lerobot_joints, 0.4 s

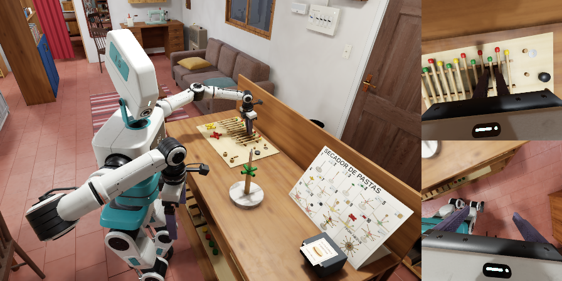R joints 0 116 31 122 -51 99 -137, 295 -327 290, 0 0 -100, 0 -100 0, 128. L joints 97 58 -111 50 98 -72 23, 557 585 64, 15 9 -99, 52 -86 0, 18. Torso joints 378. Base. Camera 449 -853 949, -8 82 -56, 99 11 1
{"right_j1.pos": -0.2, "right_j2.pos": 116.1, "right_j3.pos": 31.4, "right_j4.pos": 121.9, "right_j5.pos": -51.1, "right_j6.pos": 99.2, "right_j7.pos": -137.4, "right_grip.pos": 100, "left_j1.pos": 97.4, "left_j2.pos": 58.0, "left_j3.pos": -110.8, "left_j4.pos": 50.4, "left_j5.pos": 98.3, "left_j6.pos": -72.4, "left_j7.pos": 22.7, "left_grip.pos": 14, "t1.pos": 378.0, "forward.pos": 0.0, "left.pos": 0.0, "turn_left.pos": 0.0}

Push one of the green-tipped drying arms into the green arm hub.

{"right_j1.pos": -0.3, "right_j2.pos": 116.2, "right_j3.pos": 31.4, "right_j4.pos": 121.8, "right_j5.pos": -51.1, "right_j6.pos": 99.3, "right_j7.pos": -137.4, "right_grip.pos": 100, "left_j1.pos": 97.1, "left_j2.pos": 57.9, "left_j3.pos": -111.0, "left_j4.pos": 50.5, "left_j5.pos": 98.2, "left_j6.pos": -71.6, "left_j7.pos": 23.0, "left_grip.pos": 14, "t1.pos": 377.8, "forward.pos": 0.0, "left.pos": 0.0, "turn_left.pos": 0.0}
